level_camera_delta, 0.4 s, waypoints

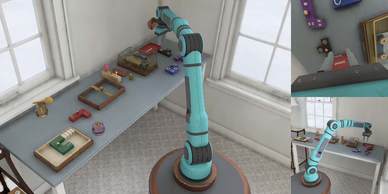R 135 1064 2026, 0 100 -1, -67 -1 -74, 40. Base. Camera 1956, 1 61 79, 100 -2 0

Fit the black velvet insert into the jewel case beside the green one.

R537556564501501499500 B500500500
